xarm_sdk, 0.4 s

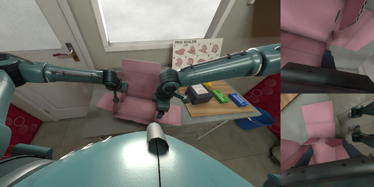R 383 -53 125, 16 1 -99, -99 -1 -16, 96. L 502 181 87, 47 -1 -88, 2 100 0, 0. Base. Head 7 49. Camera 104 9 534, 66 9 -75, 13 -99 0
right.set_servo_cartesian([382.9, -53.0, 124.6, -170.8, 0.4, -89.6])
right.set_gripper_position(739)
left.set_servo_cartesian([501.9, 180.5, 87.2, -179.8, 28.2, 178.9])
left.set_gripper_position(0)
base.move(0.0, 0.0, 0.0)
head.move(7.4, 48.6)

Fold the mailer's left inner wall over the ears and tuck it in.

right.set_servo_cartesian([386.4, -51.7, 122.2, -170.9, 0.4, -89.6])
left.set_servo_cartesian([502.5, 182.9, 71.4, -180.2, 27.0, 178.8])
head.move(7.6, 48.6)
